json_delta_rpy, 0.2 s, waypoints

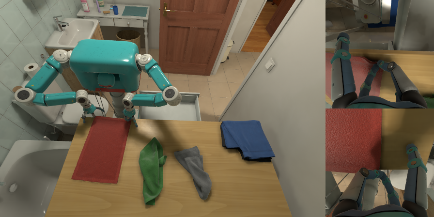R 279 -110 858, 7 7 -100, -73 -68 -9, 0, tips 0 0 117, 76 0 122, 0 6 121, -75 0 122. L 290 159 861, 9 -9 -99, -71 70 -13, 0, tips 0 2 123, 83 0 118, 0 -10 123, -81 0 120. Base. Camera 883 376 1881, -57 2 -82, -3 100 4

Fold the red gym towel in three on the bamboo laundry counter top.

{"right": {"position": {"x": 0.1, "y": 0.0, "z": 6.7}, "rotation": {"roll": 0.0, "pitch": -0.1, "yaw": 0.0}, "thumb": {"thumb_x": 0.0, "thumb_y": 1.5, "thumb_z": -0.1}, "index": {"index_x": 9.8, "index_y": 0.0, "index_z": -6.4}, "middle": {"middle_x": 0.0, "middle_y": -14.5, "middle_z": -10.5}, "ring": {"ring_x": -10.3, "ring_y": 0.0, "ring_z": -6.4}}, "left": {"position": {"x": -0.3, "y": 0.0, "z": 6.0}, "thumb": {"thumb_x": 0.0, "thumb_y": -22.0, "thumb_z": -17.0}, "index": {"index_x": -4.1, "index_y": 0.0, "index_z": 2.5}, "middle": {"middle_x": 0.0, "middle_y": 31.8, "middle_z": -24.3}, "ring": {"ring_x": -3.9, "ring_y": 0.0, "ring_z": -2.8}}, "base": {"forward": -0.1, "left": 0.0, "turn_left": 0.0}}
